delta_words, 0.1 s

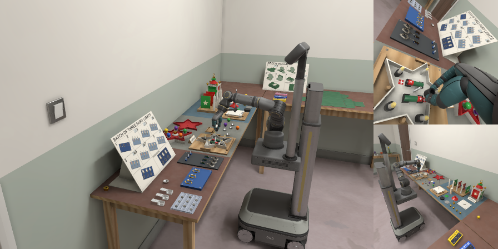R 186 756 1845, 1 100 1, -81 1 -58, 5, tips 12 26 104, 13 49 106, 5 38 53. Base. Camera 1640, 0 37 93, 100 1 0

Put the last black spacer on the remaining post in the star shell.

R left 34 down 3 near 51 ccw 9 close 5t502515495i502486495m500500500
